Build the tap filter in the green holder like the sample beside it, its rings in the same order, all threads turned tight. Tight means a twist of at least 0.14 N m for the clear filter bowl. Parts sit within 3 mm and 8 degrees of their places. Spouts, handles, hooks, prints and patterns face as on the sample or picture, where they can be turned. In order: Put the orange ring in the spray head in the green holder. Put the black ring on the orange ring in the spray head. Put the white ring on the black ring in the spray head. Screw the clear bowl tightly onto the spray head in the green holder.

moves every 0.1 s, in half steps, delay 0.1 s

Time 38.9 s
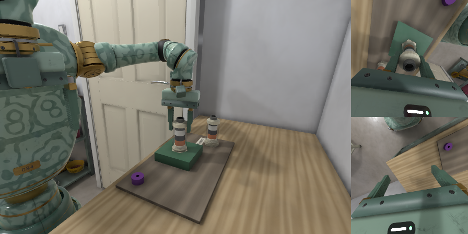C518 R449533313499600500564501577110e395471266 L510558384501600500403501525057e494494454

L498498500500410500500
L498498500500388500500
L500498500500386500500e500496500
L500498500502384500500
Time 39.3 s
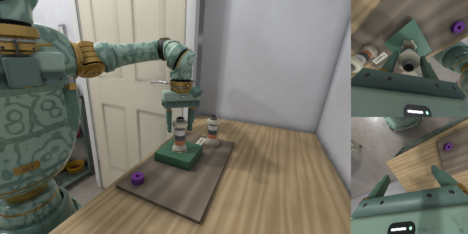C518 R449533313499600500564501577110e395471266 L510558384501600499410500456057e494493454

L500500500502384500500
L500500500500384500500
L499498502500384500500e498494500
L499498502500384500500
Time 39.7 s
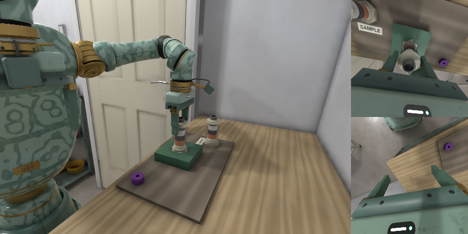C518 R449533313499600500564501577110e395471266 L510558384501600500473500404057e494490453

L500500500502384500500
L500498500502384500500e501486494
L498498500500386500500
L498498500500384500500e499488496
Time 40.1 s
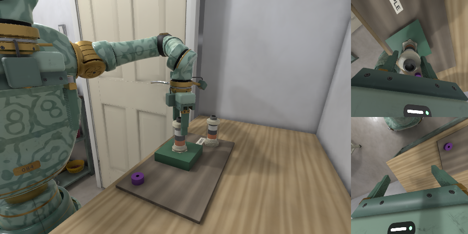C518 R449533313499600500564501577110e395471266 L510558384501600500553499415057e494488453

L500500500502384500500
L500498500502384500500e499486496
L500498500500384500500
L499498502500384500500
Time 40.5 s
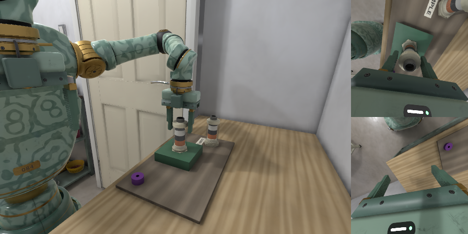C518 R449533313499600500564501577110e395471266 L510558384501600500599500483057e494485452

L499498502500384500500e497484497
L498498500500384500500
L500500500500384500500
L500500500500384500500e496474491
